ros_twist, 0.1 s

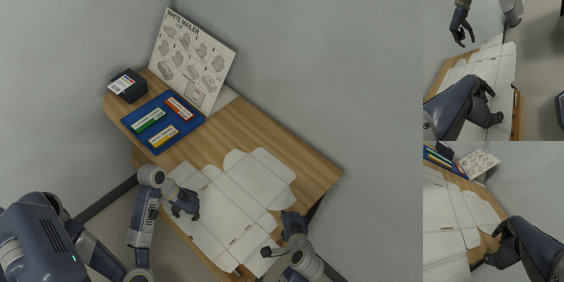R 634 -207 909, 20 24 -95, 67 67 32, 25, tips 15 19 125, 15 74 125, 6 44 74, -10 40 66, -22 39 59. L 429 45 887, -6 8 -99, -60 79 10, 24, tips 15 -20 125, 15 -74 126, 6 -44 74, -10 -40 67, -21 -39 60. Base. Camera 138 -393 2019, 41 43 -80, 73 -68 0

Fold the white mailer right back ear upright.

right_twist: {linear: {x: 0.010, y: 0.010, z: -0.014}, angular: {x: 0.35, y: -0.17, z: 0.55}}
right_gripper: {position: 0.024}
right_thumb: {thumb_x: 0.000, thumb_y: 0.000, thumb_z: 0.000}
right_index: {index_x: 0.000, index_y: 0.000, index_z: 0.000}
right_middle: {middle_x: 0.000, middle_y: 0.000, middle_z: 0.000}
right_ring: {ring_x: 0.000, ring_y: 0.000, ring_z: 0.000}
right_little: {little_x: 0.000, little_y: 0.000, little_z: 0.000}
left_twist: {linear: {x: -0.041, y: -0.106, z: -0.068}, angular: {x: 0.01, y: 0.02, z: -0.41}}
left_gripper: {position: 0.024}
left_thumb: {thumb_x: 0.000, thumb_y: 0.000, thumb_z: 0.000}
left_index: {index_x: 0.000, index_y: 0.000, index_z: 0.000}
left_middle: {middle_x: 0.000, middle_y: 0.000, middle_z: 0.000}
left_ring: {ring_x: 0.000, ring_y: 0.000, ring_z: 0.000}
left_little: {little_x: 0.000, little_y: 0.000, little_z: 0.000}
cmd_vel: {linear: {x: 0.000, y: 0.000}, angular: {z: 0.00}}
